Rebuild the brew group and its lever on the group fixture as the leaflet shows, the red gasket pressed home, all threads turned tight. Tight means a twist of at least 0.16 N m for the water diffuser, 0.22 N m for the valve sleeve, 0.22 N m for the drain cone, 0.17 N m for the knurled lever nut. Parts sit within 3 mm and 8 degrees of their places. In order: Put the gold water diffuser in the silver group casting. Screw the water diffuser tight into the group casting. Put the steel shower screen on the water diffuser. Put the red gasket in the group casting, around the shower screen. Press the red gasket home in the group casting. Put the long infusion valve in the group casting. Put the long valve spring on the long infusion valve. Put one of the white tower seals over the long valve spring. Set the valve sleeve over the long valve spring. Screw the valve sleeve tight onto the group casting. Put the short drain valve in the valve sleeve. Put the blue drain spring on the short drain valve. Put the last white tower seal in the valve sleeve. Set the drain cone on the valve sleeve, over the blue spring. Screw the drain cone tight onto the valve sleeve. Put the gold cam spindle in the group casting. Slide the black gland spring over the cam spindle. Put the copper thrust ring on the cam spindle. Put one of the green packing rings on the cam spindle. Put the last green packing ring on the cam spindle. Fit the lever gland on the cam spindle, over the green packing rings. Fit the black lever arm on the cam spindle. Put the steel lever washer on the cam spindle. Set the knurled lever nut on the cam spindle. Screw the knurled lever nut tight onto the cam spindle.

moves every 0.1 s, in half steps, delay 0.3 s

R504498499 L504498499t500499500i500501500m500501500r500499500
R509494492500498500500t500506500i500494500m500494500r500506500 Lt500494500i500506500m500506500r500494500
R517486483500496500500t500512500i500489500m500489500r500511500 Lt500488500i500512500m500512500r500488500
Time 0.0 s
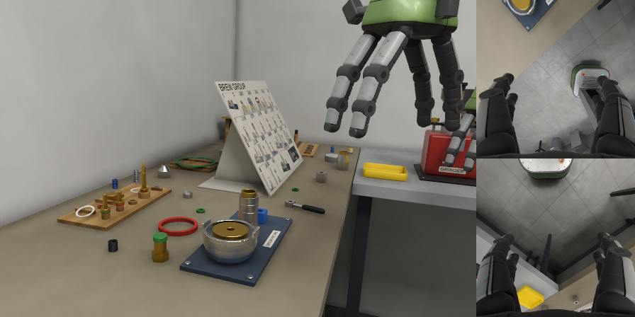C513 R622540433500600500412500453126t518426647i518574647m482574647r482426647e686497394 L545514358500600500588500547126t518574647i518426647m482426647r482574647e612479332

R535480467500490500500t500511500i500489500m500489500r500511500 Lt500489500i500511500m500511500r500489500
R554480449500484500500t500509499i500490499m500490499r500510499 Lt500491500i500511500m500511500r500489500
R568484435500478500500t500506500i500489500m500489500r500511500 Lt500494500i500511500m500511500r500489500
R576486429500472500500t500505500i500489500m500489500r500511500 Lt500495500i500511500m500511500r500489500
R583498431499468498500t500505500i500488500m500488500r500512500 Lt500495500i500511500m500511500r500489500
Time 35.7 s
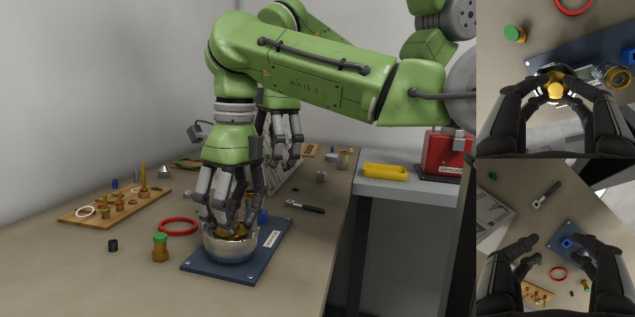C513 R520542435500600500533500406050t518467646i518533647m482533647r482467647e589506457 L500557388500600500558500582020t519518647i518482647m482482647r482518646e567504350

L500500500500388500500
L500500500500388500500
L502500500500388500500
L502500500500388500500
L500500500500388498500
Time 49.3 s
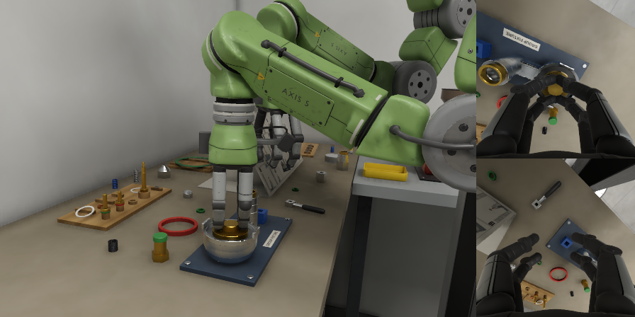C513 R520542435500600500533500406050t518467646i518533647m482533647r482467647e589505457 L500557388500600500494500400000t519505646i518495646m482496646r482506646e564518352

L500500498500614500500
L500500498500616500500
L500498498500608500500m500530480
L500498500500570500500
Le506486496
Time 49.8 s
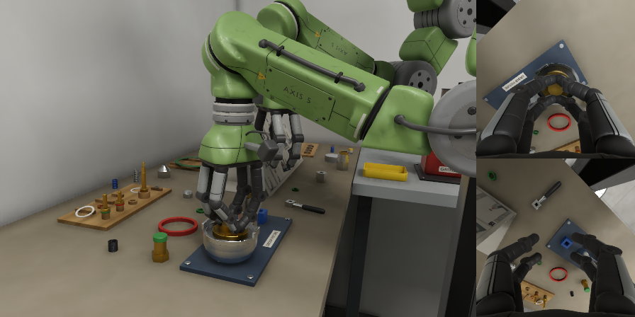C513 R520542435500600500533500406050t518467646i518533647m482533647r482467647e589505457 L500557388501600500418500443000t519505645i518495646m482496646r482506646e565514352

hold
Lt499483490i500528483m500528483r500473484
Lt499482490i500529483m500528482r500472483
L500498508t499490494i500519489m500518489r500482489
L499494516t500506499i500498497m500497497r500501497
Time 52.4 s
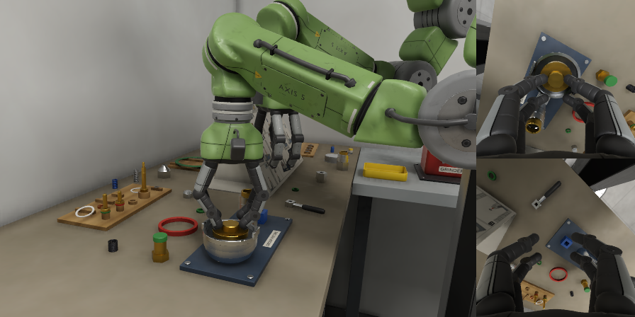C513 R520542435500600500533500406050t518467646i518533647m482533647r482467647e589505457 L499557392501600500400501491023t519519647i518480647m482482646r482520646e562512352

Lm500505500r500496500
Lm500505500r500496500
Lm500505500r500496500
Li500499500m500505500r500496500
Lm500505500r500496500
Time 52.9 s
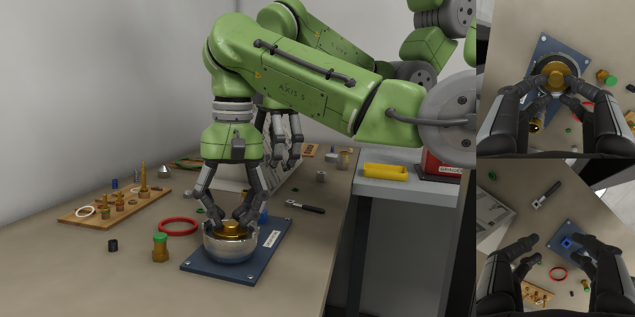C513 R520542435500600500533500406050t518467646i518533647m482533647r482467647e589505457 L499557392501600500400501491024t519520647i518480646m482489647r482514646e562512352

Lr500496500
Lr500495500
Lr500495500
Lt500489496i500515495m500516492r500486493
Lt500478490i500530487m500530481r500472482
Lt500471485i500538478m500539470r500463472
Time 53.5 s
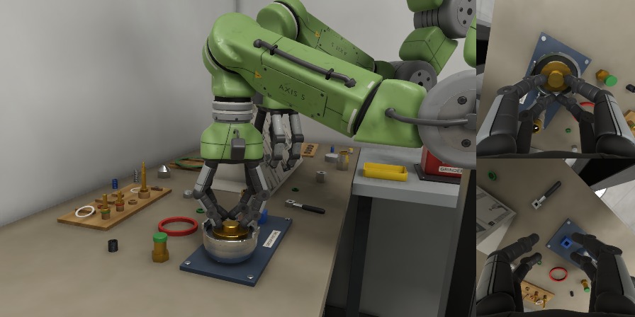C513 R520542435500600500533500406050t518467646i518533647m482533647r482467647e589505457 L499557392501600500400501491025t519520647i518479646m482494647r482508647e562512352

Li500537479m500538471r500464473
hold
L502504502502500502500
L502510502502502502500t500475487i500533482m500537473r500466475
L502514502500512500500
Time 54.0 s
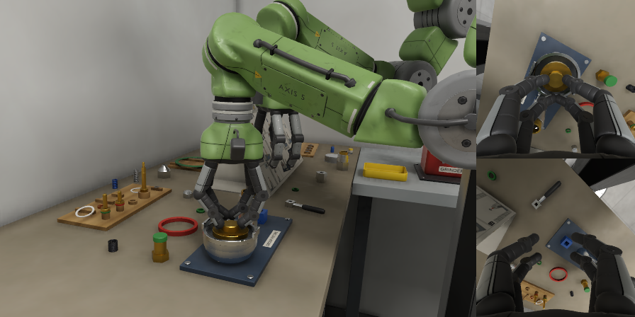C513 R520542435500600500533500406050t518467646i518533647m482533647r482467647e589505457 L499557392501600500400501491018t519517646i518483645m482496646r482506646e562512352

L504514500500526498500i500533481m500537472r500465475
L506514500500542498500
L508514500502552498500
L510514499502558498500
L510514499502558498500
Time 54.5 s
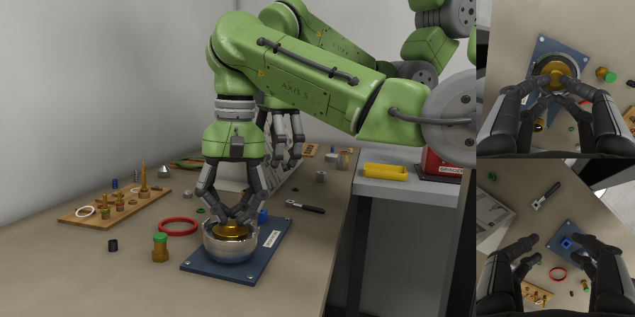C513 R521542435500600500533500406050t518467646i518533647m482533647r482467647e589505457 L500556392499600500400499499011t519512644i518485644m482496646r482506646e563511351

L508514498502548498500
L508514498502536498500
L506514498502522498500
hold
hold
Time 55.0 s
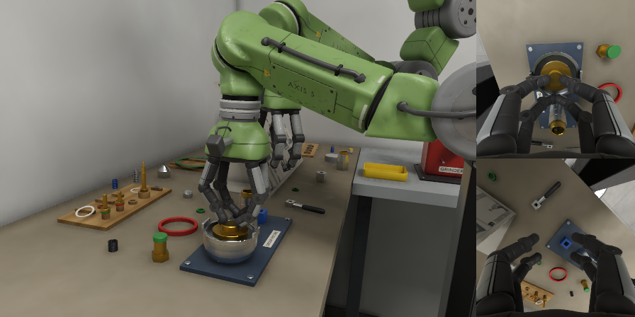C513 R521542435500600500533500406050t518467646i518533647m482533647r482467647e589505457 L502556391499600500410499543011t520512644i518485644m482496646r482506646e564509350

L504514498500516498500
L506514498500528496500
L506514496500536496500
L506514496502534496500
L504514496502524498500
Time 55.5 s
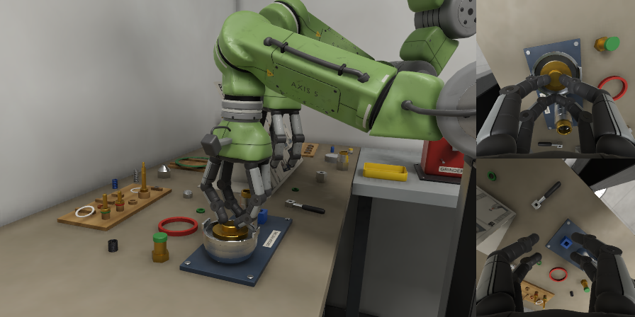C513 R521542435500600500533500406050t518467646i518533647m482533647r482467647e589505457 L502556391499600500416499554011t520512644i518485644m482496646r482506646e565509349

hold
hold
hold
Lt499486493i500525488m500526482r500476484
Lt499500500i500507498m500501496r500499496
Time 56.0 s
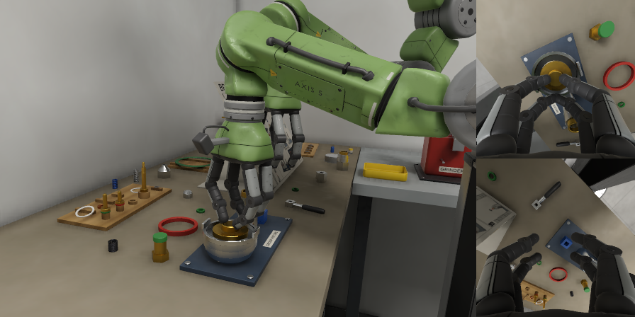C513 R521542435500600500533500406050t518467646i518533647m482533647r482467647e589505457 L503556391499600500429499570011t521512644i518485644m482496646r482506646e566508348

Lt499510503i500493502m500482500r500516501
Lt499512504i500490503m500480502r500517502
Lt499514504i500488503m500483502
Lt498516505i500493502
Lt498518505i500499500r500503500
L502512502500498496500t498520505
L502508504500488496500t498521506
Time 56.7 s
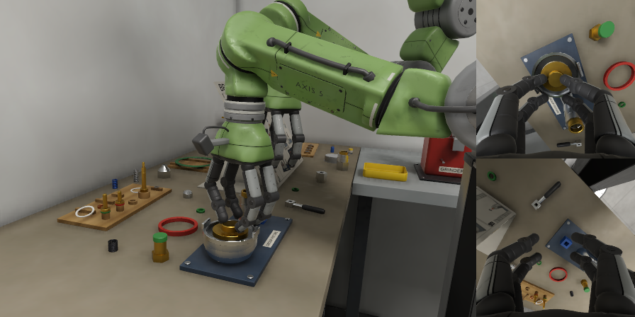C513 R521542435500600500533500406050t518467646i518533647m482533647r482467647e589505457 L503557390498600500429499571021t520514643i518477646m482479647r482521647e567508348

L500500504500476498500t499507502
L498496502500468498500t501493498i500508498m500507498r500493498
L498494500500466498500t501478494i500521493m500520494r500480493
L498494500500464500500t501475492i500528489m500526490r500473489
L496496502500464500500t500501501i500493502m500492502r500508502
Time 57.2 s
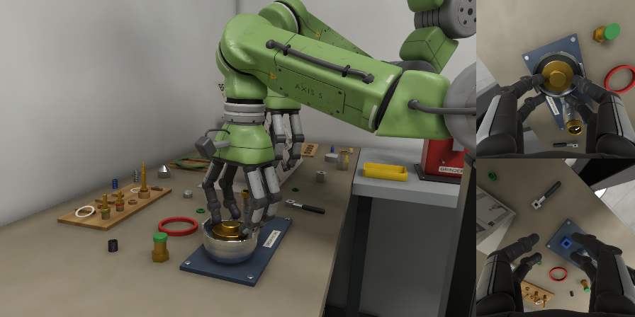C513 R520542435500600500533500406050t518467646i518533647m482533647r482467647e589505457 L503557390499600500425499566042t517533648i518475647m482476646r482523646e566508348

L496500502500464500500t500508503i500486504
L492502502500464500500t500510503i500484504m500484505
L492502502500464500500t500510503i500494502
L492500504500464500500t500503501
L492500504500466500500t500499500i500502500
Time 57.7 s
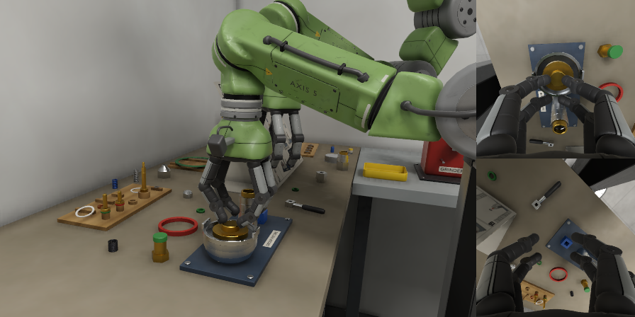C513 R520542435500600500533500406050t518467646i518533647m482533647r482467647e589505457 L502556391500600500407500537020t518518645i518481645m482483645r482517645e565509349

L492500504500466500500
L496502502500466500500t500498499
L498504502500468500500
L500504502500480500500
L500502500
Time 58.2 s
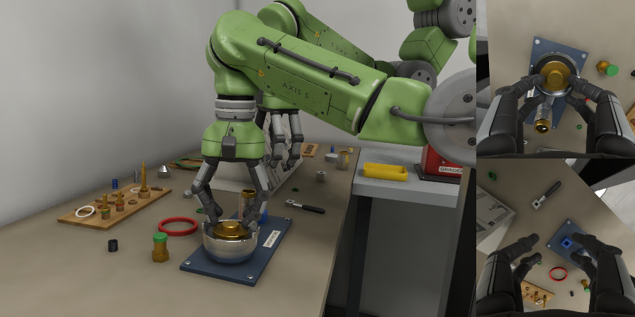C513 R520542435500600500533500406050t518467646i518533647m482533647r482467647e589505457 L500556392500600500400500507033t518525647i518476647m482476646r482524646e563511351

hold
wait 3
L502500502
hold
L500500502
hold
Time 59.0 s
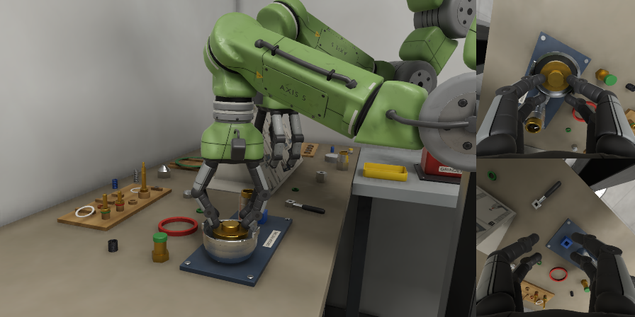C513 R520542435500600500533500406050t518467646i518533647m482533647r482467647e589505457 L499557392500600500400500492032t518524646i518476647m482476646r482524646e563512351

hold
hold
Lt500495500i500505500m500505500r500496501
hold
Lt500495500i500505500m500505500r500495500
Lt500495500i500505500m500505500r500494500
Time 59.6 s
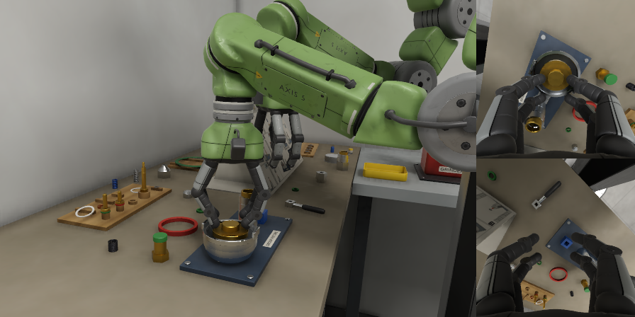C513 R520542435500600500533500406050t518467646i518533647m482533647r482467647e589505457 L499557392500600500400500492031t518524646i518476647m482476647r482524646e562512352

Lt500501500i500501500m500505500r500494500
Lt500501500m500505500r500495500
Lm500505500r500494499
Lm500505500r500494500
Lm500505500r500495500
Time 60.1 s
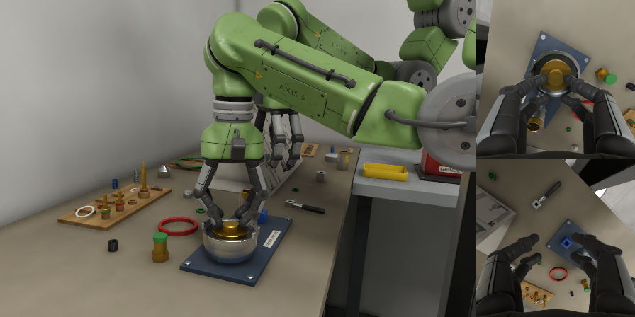C513 R520542435500600500533500406050t518467646i518533647m482533647r482467647e589505457 L499557392500600500400500492023t518519647i518480647m482483647r482516647e562512352

Lm500505500r500495500
Lm500505500r500494500
Lm500505500
Lt500489496i500516494m500514493r500487493
Lt500478490i500531485m500527482r500473482
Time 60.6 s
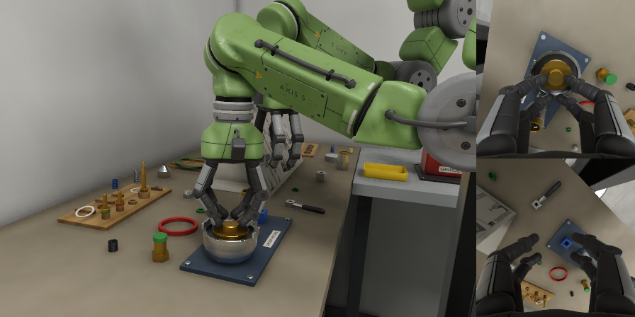C513 R520542435500600500533500406050t518467646i518533647m482533647r482467647e589505457 L499557392500600500400500492024t518520647i518480647m482491647r482508647e562512352

Lt500471485i500541476m500536472r500464472
Lm500535474
L500502500r500465474
L502506500
L502508500500506500500
L504508500500516500500
L506508500500532500500
L508508498500548498500
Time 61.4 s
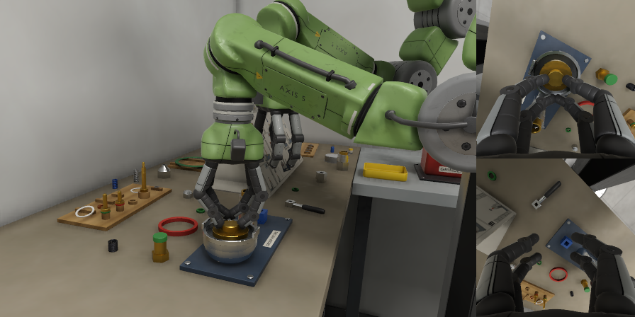C513 R520542435500600500533500406050t518467646i518533647m482533647r482467647e589505457 L499557392500600500400500492019t518517646i518482646m482495645r482504645e562512351

L510508497500558498500
L510508497500560500500
L510506497502556500500
L508506498502544498500
L506508498500530498500
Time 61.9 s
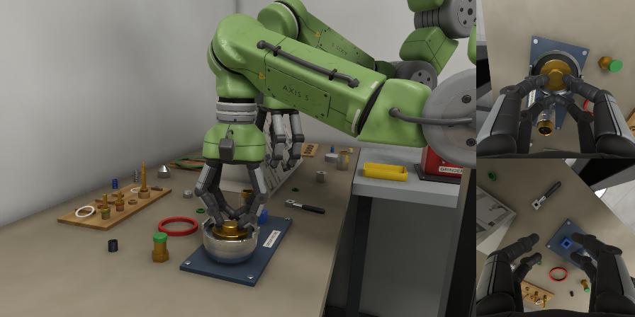C513 R520542435500600500533500406050t518467646i518533647m482533647r482467647e589505457 L501557392500600499402500521019t519517645i518482646m482495645r482504645e563511351

hold
hold
hold
L504506502502516498500
L506506500502530498500
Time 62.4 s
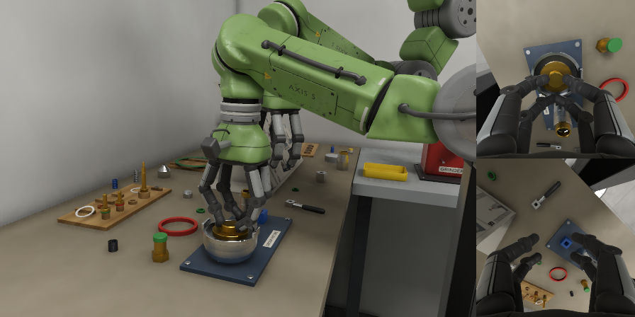C513 R520542435500600500533500406050t518467646i518533647m482533647r482467647e589505457 L502557391500600499414500550018t520517645i518483646m482495645r482504645e565510349

L508506500502538498500i501539477
Re500502500 L508506500500536500500i501539478e508488494
L508506502500524498500t498474487i501538478
Li502538478
L508506506502504498500i502538478
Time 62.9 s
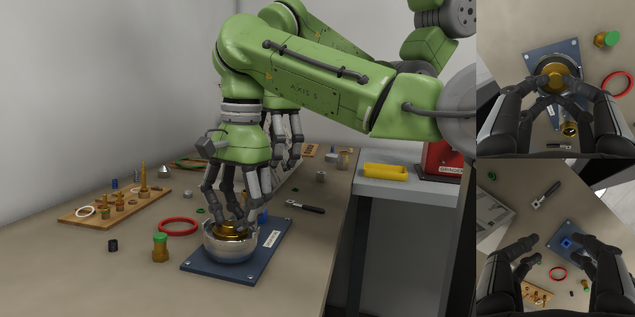C513 R520542435500600500533500406050t518467646i518533647m482533647r482467647e589505457 L502557391499600500420500560018t520517645i518483646m482495645r482504645e565509349

Li502539477
Li502538478
Lt499481491i502530485m500527482r500472482
L510504509t500493497i501511496m500510495r500490495
L510502509t500501500i500500501m500499500r500501500
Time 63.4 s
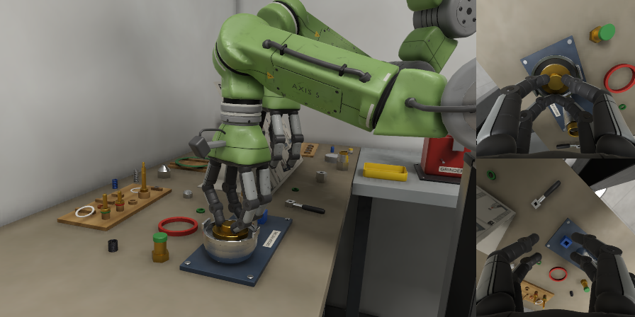C513 R520542434500600500533500406050t518467646i518533647m482533647r482467647e589506457 L502557390499600500429499570016t519516645i518483645m482495645r482504645e566507349

L510500509t500501500i500499500r500501500
L508498506t499501500i500499500m500499500r500501500
L506496504t500501500i500499500m500499500r500501500
L504494502t500505500i500496500m500493500r500507500
L502494500t499509500i500493500m500486500r500514500
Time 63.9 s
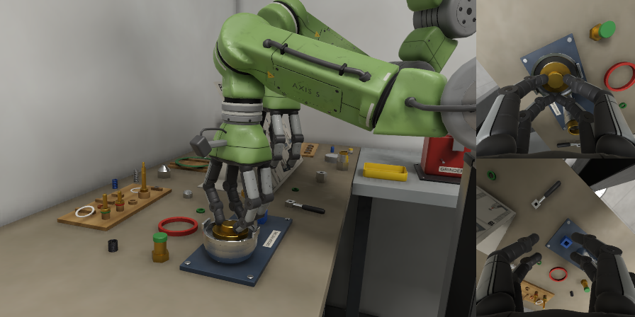C513 R520542435500600500533500406050t518467646i518533647m482533647r482467647e589506457 L503557391500600500429500571022t520519646i518480646m482493646r482507646e566507349

Lt499507500i500494500m500486500r500515500
Lt499502501i500498501m500490501r500511501
Lt500498501i500502501
R498498502t500497501i500503500m500503500r500497500 L500498500t500497500i500503500
R482490507t500493501i500508500m500508500r500492500 L498484502t500498500m500499500
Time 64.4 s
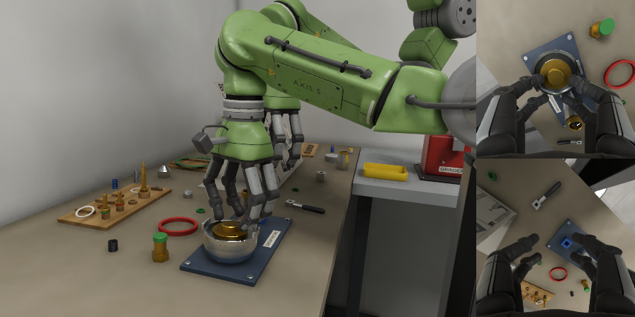C513 R520542435500600500533500406050t518467646i518533647m482533647r482467647e589506457 L503556391500600500429500571036t519527646i518474646m482481646r482518646e566507349

R461482516t500493500 L490468503
R432478528 L461460516500498500500
R414480539 L432462526500494500500
R403480549 L410464537500488500500
R403480557 L402466538500482500500
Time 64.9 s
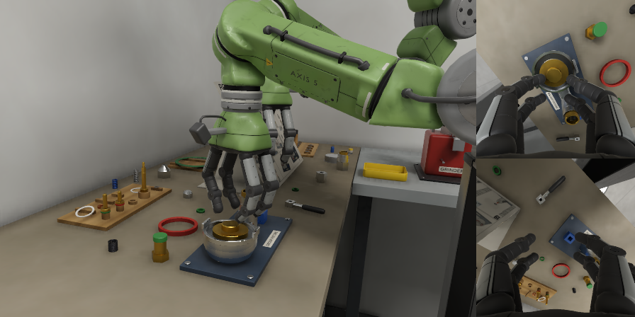C513 R515540437501600500533500406063t518460647i518539647m482539647r482461647e586504456 L502552391500600500429500571032t518524646i518476647m482476646r482523647e565506349

R406478563 L398464534500478500500
R412476567 L400464526500476500500
R418472571 L401464506500476502500
R424470576 L405468483500476502500
R431466580 L417478449500478502500
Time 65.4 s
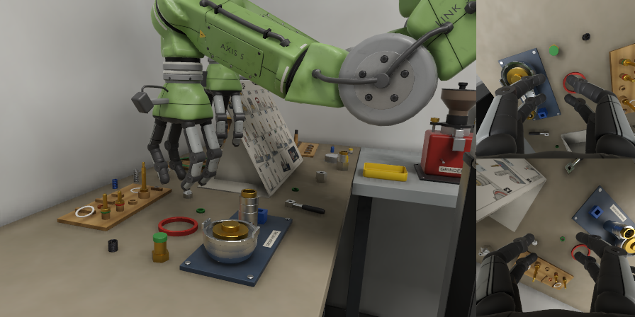C513 R491535451501600499533499406065t518459647i518540647m482540647r482460647e565499453 L477543400501600500420501560032t518524646i518476647m482476646r482524647e544503363

R435464584 L430488424500482502500
R443462591 L445502411500488502500
R451460593502502502500 L459512414
R460458598 L474520434
R470456600502504502500 L484522459
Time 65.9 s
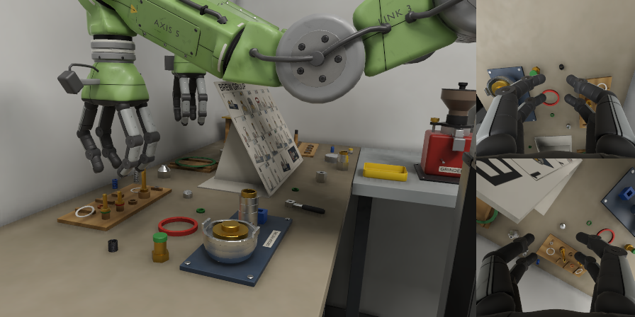C513 R472527471501600499533499406065t518459647i518540647m482540647r482460647e545490459 L455537390501600500410501544032t518524646i518476647m482476646r482524647e526498368

R482456603 L495514482
R490454606502504502500 L500504494
R502454604500506502500
R512456603
R524456602502506500500
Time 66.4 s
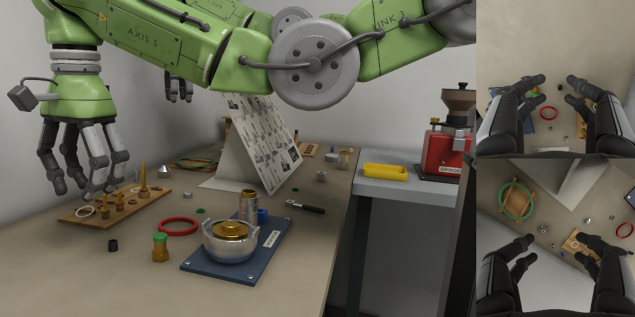C513 R463517497501600499531499405065t518459647i518540647m482540647r482460647e532479471 L449542378500600500410500543032t518524646i518476647m482476646r482524647e523500365

R534458598502506500500
R545460595502506500500
R553462593502506500500
R561464590502506500500
R569468584502506500500
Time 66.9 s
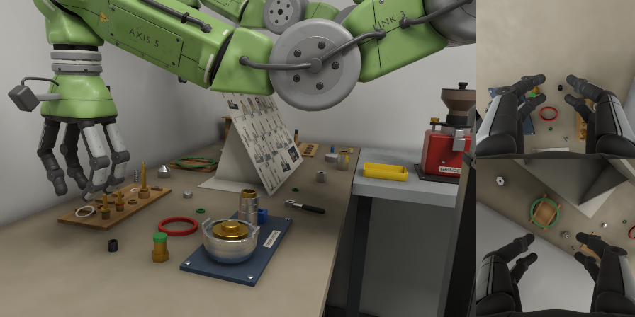C513 R467506523501600499526499404065t518459647i518540647m482540647r482460647e530468484 L449542378500600500410500543032t518524646i518476647m482476646r482524647e523500365

R576474578502506500500
R582478575500506500500
R588484569500506500500
R595488564500508500500
R599494556502508500500
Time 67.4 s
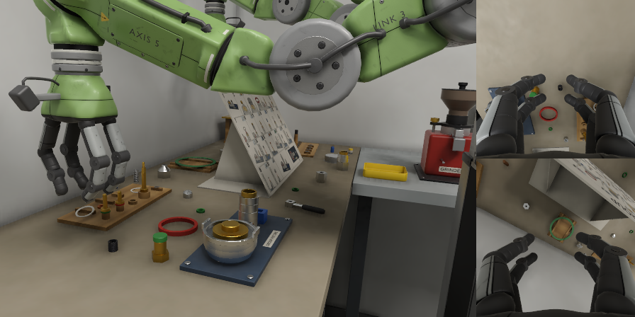C513 R484498546500600500521500402065t518459647i518540647m482540647r482460647e536461495 L450542378500600500410500543032t518524646i518476647m482476646r482524647e523500365

R601498550502506500500
R604504546500506498500
R604510540500506498500
R606518534500506498500
R606522530500506500500
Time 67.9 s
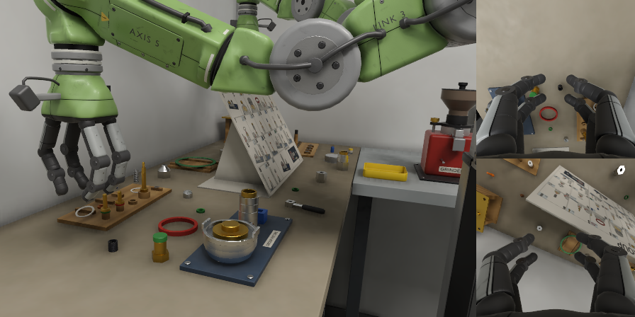C513 R506496560499600500516500401065t518459647i518540647m482540647r482460647e548459501 L450542378500600500410500543032t518524646i518476647m482476646r482524647e523500365

R607528524500506500500
R607534518500506498500
R605540514502506498500
R602546510500506500500
R598554504500504500500
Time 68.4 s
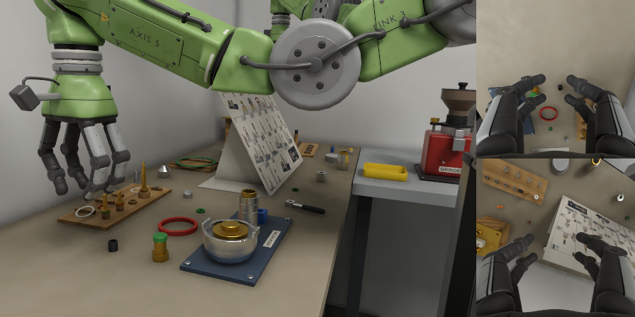C513 R536503570499600499510499400065t518459647i518540647m482540647r482460647e561463502 L450542378500600500410500543032t518524646i518476647m482476646r482524647e523500365

R594560499500504498500
R588568495500504498500
R585574493
R579580490502502500500
R571586490
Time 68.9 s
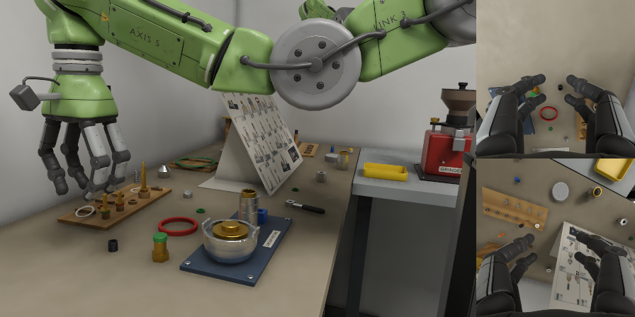C513 R561516573500600499505499400065t518459647i518540647m482540647r482460647e572473500 L450542378500600500410500543032t518524646i518476647m482476646r482524647e523500365

R561592487
R553598487500500498500
R541600488
R529600490
R516584493
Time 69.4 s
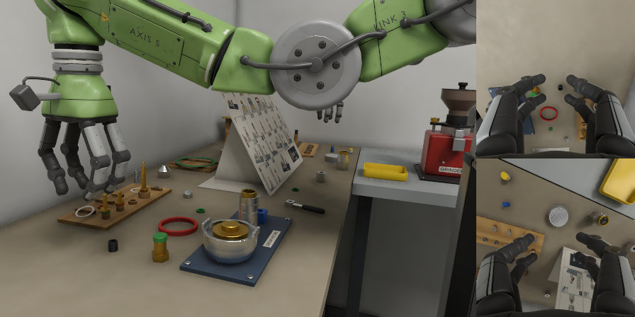C513 R579539571499600500504500400065t518459647i518540647m482540647r482460647e580486495 L450542378500600500410500543032t518524646i518476647m482476646r482524647e523500365

R506562496
R502532498
hold
R500498498
hold
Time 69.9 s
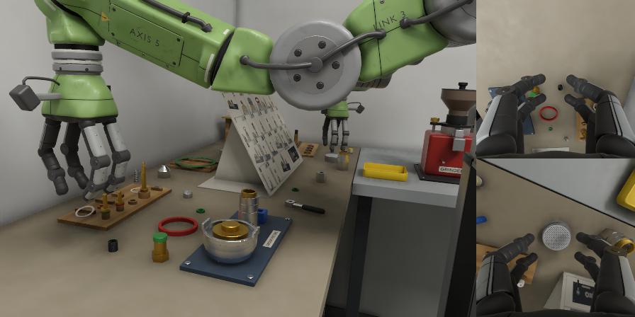C513 R584561569500600499504499400065t518459647i518540647m482540647r482460647e582497493 L450542378500600500410500543032t518524646i518476647m482476646r482524647e523500365

hold
hold
hold
R500496496 L502498496
hold
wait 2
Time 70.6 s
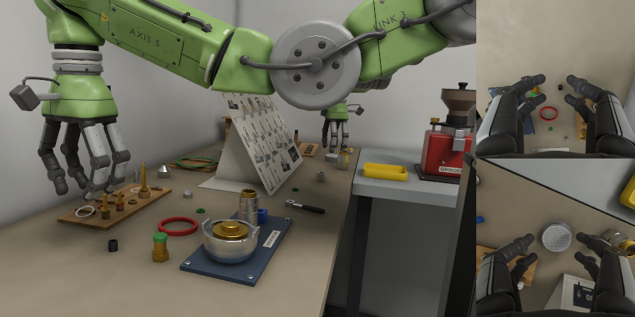C513 R584561569500600500504500400065t518459647i518540647m482540647r482460647e582498492 L450542378500600500410500543032t518524646i518476647m482476646r482524647e523500365

R504510496 L500500498
R504522496
R504530496
R504532498
R502528498
R502520498
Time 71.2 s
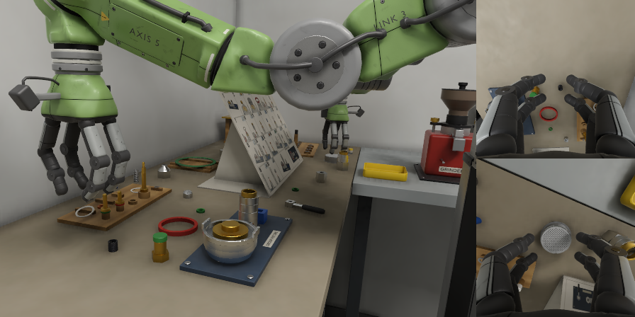C513 R585563569500600500504500400065t518459647i518540647m482540647r482460647e582499492 L450542378500600500410500543032t518524646i518476647m482476646r482524647e523500365

R500510498
hold
hold
hold
Rt500510500i500491500m500491500r500509500
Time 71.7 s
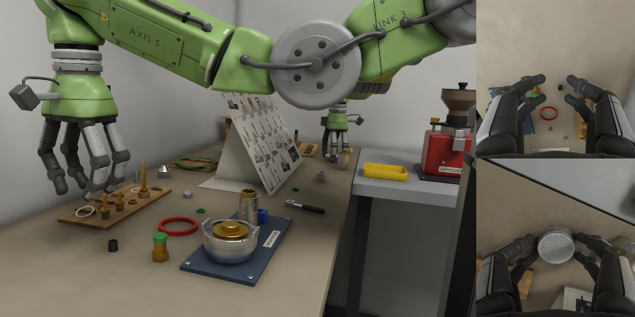C513 R585570569500600500504500400065t518459647i518540647m482540647r482460647e582501492 L450542378500600500410500543032t518524646i518476647m482476646r482524647e523500365

hold
Rt500507500
hold
Rt500502500i500496500
Rt500503500i500494499m500498500
Rt500504499i500493498m500497499
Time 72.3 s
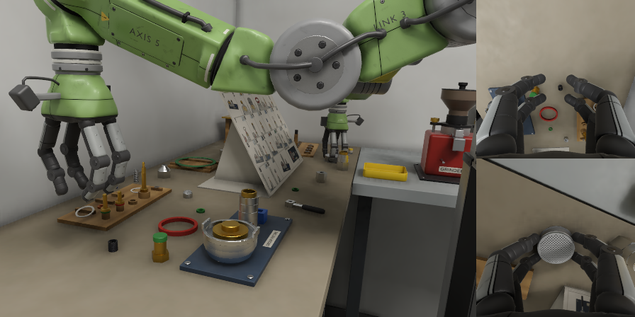C513 R585570569500600500504500400049t518468647i518533647m482533647r482467647e582501492 L450542378500600500410500543032t518524646i518476647m482476646r482524647e523500365

Rt500505499i500492498m500497499
Rm500496499r500502500
Rt500506499r500503499
hold
hold
R502492496
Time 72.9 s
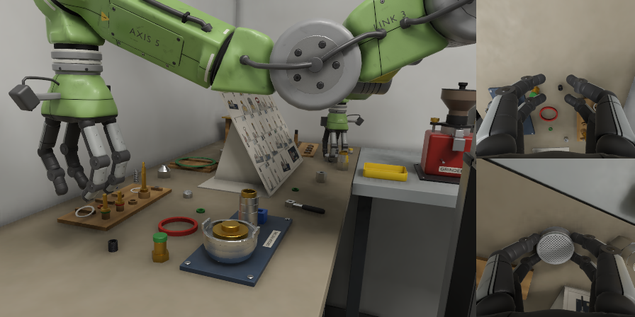C513 R585570569500600500504500400046t518468647i518531646m482531646r482468647e582501492 L450542378500600500410500543032t518524646i518476647m482476646r482524647e523500365

R502486496
R502482498
R500478500
R500478498
R500480498
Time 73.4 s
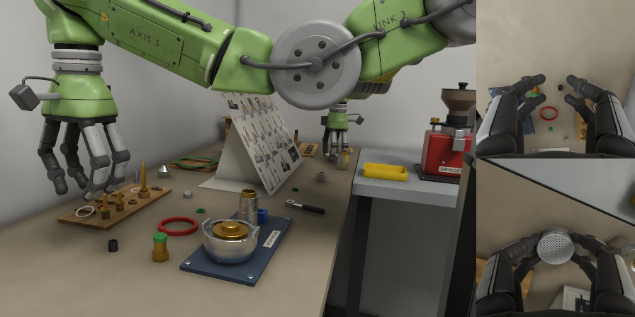C513 R585569569500600500504500400046t519469647i518531646m482531646r482468646e582500492 L450542378500600500410500543032t518524646i518476647m482476646r482524647e523500365

R502486498
hold
hold
hold
R502474500
